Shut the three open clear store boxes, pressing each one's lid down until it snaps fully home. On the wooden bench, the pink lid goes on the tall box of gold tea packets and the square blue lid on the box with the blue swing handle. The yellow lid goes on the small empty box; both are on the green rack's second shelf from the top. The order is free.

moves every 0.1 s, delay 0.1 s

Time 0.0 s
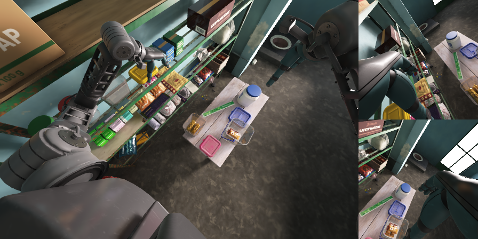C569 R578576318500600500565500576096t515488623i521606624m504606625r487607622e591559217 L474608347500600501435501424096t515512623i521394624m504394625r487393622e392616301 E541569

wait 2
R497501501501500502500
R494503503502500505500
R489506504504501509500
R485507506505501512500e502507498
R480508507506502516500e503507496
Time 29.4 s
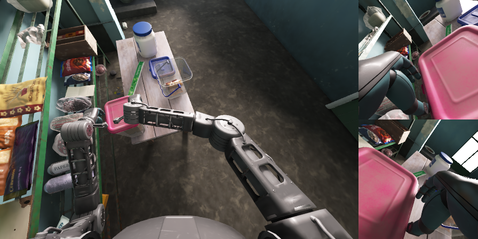C569 R439652323496599511468488594058t515511625i521583626m504584625r488584622e538601273 L393652305493599509540511409057t515489624i521417625m504416625r488416622e411644196 E500569

R509494504498499499500m500502500 L492494497498502498500t503505500i502493500
R507488504496498498500t499499500i499500500e505486508 L493488499496503497500t500502500i499500500
R499485500495498497500t499501500i498497500e499479508 L497485505495504497500t498500500i498503500
R493486496495498498500t499502500e492481506 L503487513496503497500t497499500i498504500
R487492491 L510492519497502498500
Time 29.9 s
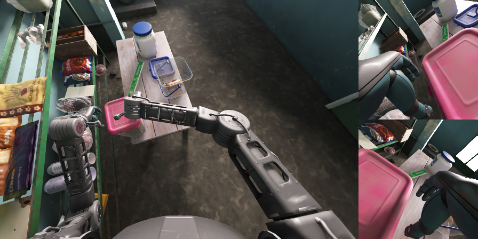C569 R441648323498600506465494594066t515506625i521587626m504587625r488587622e540597275 L391648306497600505536505407066t516494624i522412625m504414625r488413622e407642199 E500569

R486497488499500499500 L513498521
R489503490 L510504515
R494507495 L505507508
R498509499 L501509502
R500509499 L501509500
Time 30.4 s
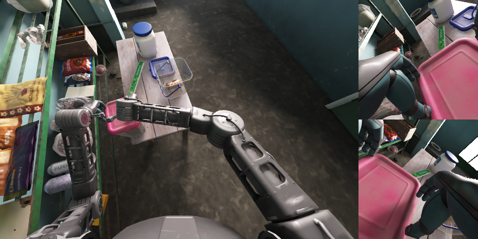C569 R436648320499600504465496594065t515507625i521586626m504587625r488587622e535595274 L395648313499600503535503406065t515494624i521413625m504414625r488413622e407642208 E500569

R501509500 L501511499
R502511499 L501513498t501497501i500500501
R502511498 Lt501495501
R503511497t502504500 L502513496
Rt503505500 Lt501494501
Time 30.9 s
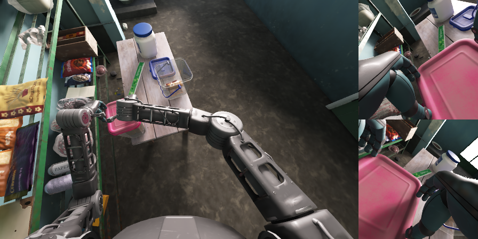C569 R435649320499600503465497593068t513504624i521586626m504587625r488587622e534596273 L395649314499600502535502406069t514498624i521413625m504414625r488413622e407642208 E500569

Rt504506500 Lt501489501i500503500m500502500
Rt504507501 Lt502483500i500507500m500504500
R504508497t504501501i500505500m500505500r500505500 L502511495t501485500i500506500m500503500
R504504497t505501501 L502506495t501491500i500502500m500498500r500498500
R503498498t505500501 L502500496t501499501i500497500m500493501r500496500
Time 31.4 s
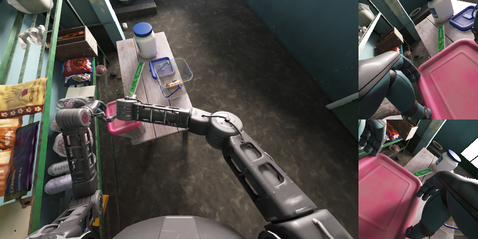C569 R435649320499600502464498593069t514505624i521589626m504589625r488589622e534596273 L395649313499600502535502406066t514496624i521414626m504417625r488413622e407642208 E500569

R502491498t504498501 L501493497t501502501i500495500m500492501r500495500
R506480498502499501500 L505482500t501504500m500495500
R514471498501496501500t498498500e522489511 L512469503502502501500
R528470496500493500500e537483516 L524464507503504500500
R543476493499489499500e552484516 L537467508503505500500
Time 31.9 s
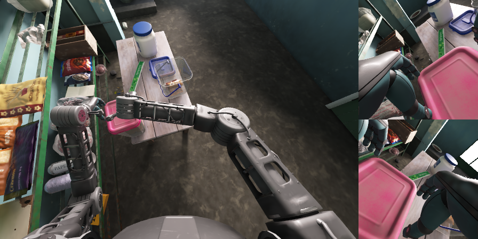C569 R438642319498600504463496593073t518503625i521591626m504591625r488591622e539594276 L398642313499600503534503406074t515497624i521409626m504409625r487408622e406641212 E500569

R553481489499487499500t498499500 L546472509503506500500
R556484487499486499500 L548474509503507501500
R554483487499486500500 L547473509504507501500
R553482489499486500500e562492495 L546473509504507501500
R554482489499486499500e561489491 L547473509503507500500
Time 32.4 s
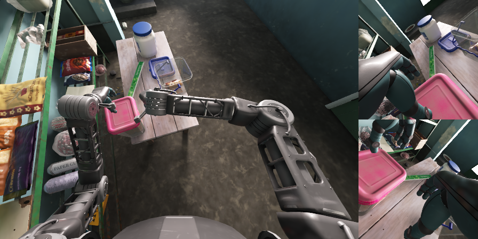C569 R465630313498600503442496581074t515502625i521591626m504591625r488591622e568589280 L421626318498600510523510403074t515498624i521409626m504409625r487408622e410640223 E500569

R555482489499486499500e559487487 L547473509503507500500
R554483488498486499500e556488483 L547473510503507500500
R554483489498486499500e556488478 L546473510504507501500
R553482489499486499500e554488474 L546473509503507501500
R554483489499486500500e551487470 L546473509503507500500e511484532
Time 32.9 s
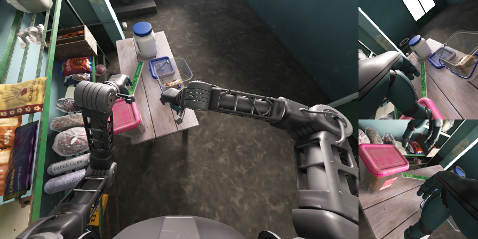C569 R492622307499600502424498565074t515502625i521591626m504591625r488591622e597583273 L444612323498599516511516402074t515498624i521409626m504409625r487408622e417637238 E500569

R551483489499486500500 L544475509503507500500e504481531
R546485491499488499500 L539477508503506500500e503481528
R535488493499491499500 L530482506503504500500e503484522
R523492495499494500500 L521488504502503500500e500488515
R513496497499496500500 L511494502e497492508
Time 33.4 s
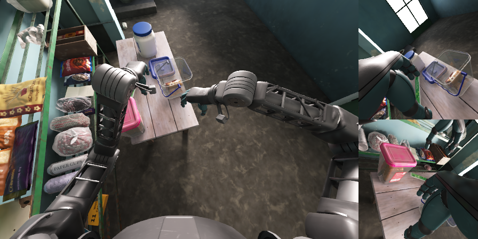C569 R514614303500600501413499549074t515502625i521591626m504591625r488591622e618577259 L463600327499598521502521402074t515498624i521409626m504409625r487408622e421628253 E500569

hold
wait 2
R500500500 L500500500
hold
Rt500499500i500502500m500501500r500499500
Rt500494500i501507500m501505500r500484497
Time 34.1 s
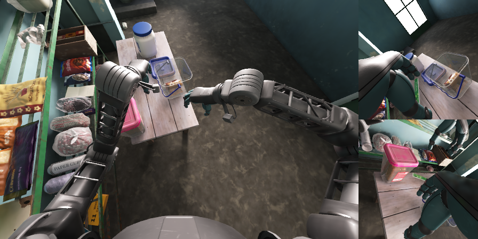C569 R516614302500600500411499546074t515502625i521591626m504591625r488591622e621577256 L465600328500598521501521402074t515498624i521409626m504409625r487408622e421626255 E500569

Rt500489499i502512499m501510500r501458480
Rt500488498i503511499m502512500r502452457
Ri502507499m502510500r503468453
hold
hold
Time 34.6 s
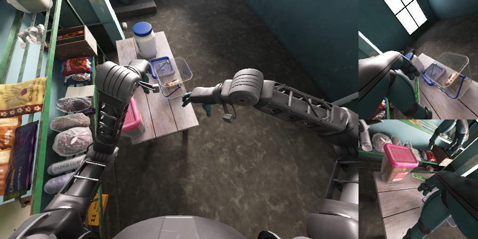C569 R516613302500600500411499546096t515491624i523605625m506603626r489543590e620577256 L465600328500598521501521402074t515498624i521409626m504409625r487408622e421626255 E500569

Rr500500495
Rr500501496
hold
hold
B504501500
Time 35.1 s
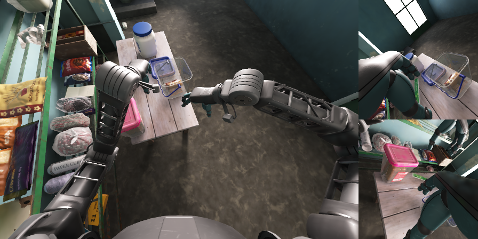C569 R516614302500600501411499546096t515488623i524606624m507606626r490540567e620577256 L465600328500598521501521402074t515498624i521409626m504409625r487408622e421626255 E500569

B511503499
B519505497
B526508496
B532510495
B538512495
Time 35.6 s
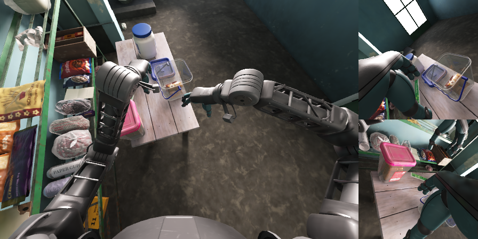C569 R516614302500600501411499546096t515488623i524606624m507606626r490540567e620577256 L465600328500598521501521402074t515498624i521409626m504409625r487408622e420626255 E500569

B545513494
B551516493
B556518491
B560519491
B563521491
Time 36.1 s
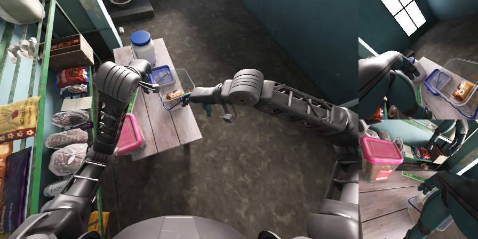C569 R516614302500600501411499546096t515488623i524606624m507606626r490540567e620577256 L465600328500598521501521402074t515498624i521409626m504409625r487408622e420626255 E500569

B567523490
B570524489
B572525489
B573527489
B574527489
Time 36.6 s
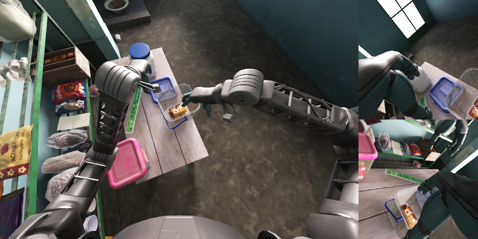C569 R516614302500600501411499546096t515488623i524606624m507606626r490540567e619577259 L465600328500598521501521402074t515498624i521409626m504409625r487408622e419626259 E500569

B573528489
B572528490
B571528490
B569528490
B566528490
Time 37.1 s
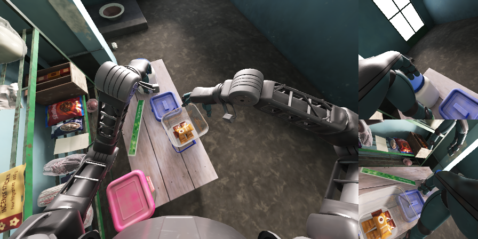C569 R516614302500600501411499546096t515488623i524606624m507606626r490540567e621577256 L465600328500598521501521402074t515498624i521409626m504409625r487408622e421626255 E500569

B563526490
B559525491
B554524491
B549522492
B543519493
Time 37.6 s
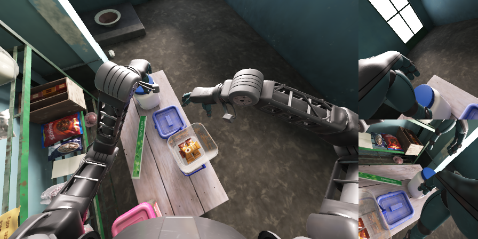C569 R516613302500600501411499546096t515488623i524606624m507606626r490540567e619577258 L465600328500598521501521402074t515498624i521409626m504409625r487408622e420626258 E500569

B537517495
B531515496
B525512496
B519509497
B512505498
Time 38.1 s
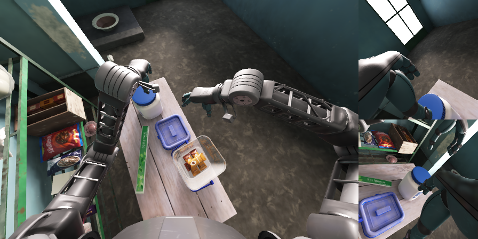C569 R516613302500600501411499546096t515488623i524606624m507606626r490540567e621577256 L465600328500598521500521402074t515498624i521409626m504409625r487408622e421626255 E500569

hold
hold
hold
hold
hold
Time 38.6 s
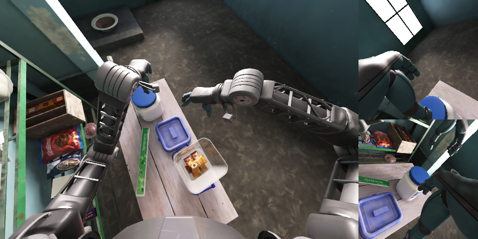C569 R516614302500600500411500546096t515488623i524606624m507606626r490540567e620577256 L465600328500598521500521402074t515498624i521409626m504409625r487408622e421626255 E500569

hold
hold
hold
hold
hold
